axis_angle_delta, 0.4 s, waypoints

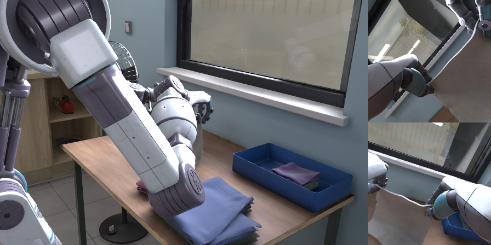R 653 67 195, 39 25 -89, 92 -13 37, 0, tips 21 44 154, 30 62 155, 5 61 155. L 691 262 199, 71 22 -67, -70 19 -69, 0, tips 20 -45 155, 30 -63 155, 6 -61 154. Base. Camera -205 -988 619, 56 77 -31, 81 -59 2

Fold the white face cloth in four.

right position: 3.2 -0.7 -2.3; rotation: -0.67 0.17 -0.73 1.3; thumb: 0.2 1.8 -0.5; index: 0.0 -0.9 -0.3; middle: 0.1 -0.4 -0.3
left position: 3.3 -0.8 -2.4; rotation: -0.19 -0.42 0.89 0.7; thumb: 0.3 -1.8 -0.6; index: -0.1 1.0 -0.3; middle: 0.1 0.3 -0.1
base: 0.0 0.0 0.0
